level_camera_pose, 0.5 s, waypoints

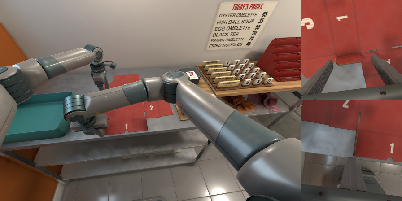R -240 565 315, -2 98 20, 99 -1 13, 0. L -276 546 587, 0 100 -1, 13 -1 -99, 100. Base. Head -7 46. Camera 1429, 0 72 69, 100 0 0
R440641329498598520599499513000 L431636397500600499513499401100 B500500500 E500500

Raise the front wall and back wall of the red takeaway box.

R439635336495593535599500513000 L432634390500600500513500401100
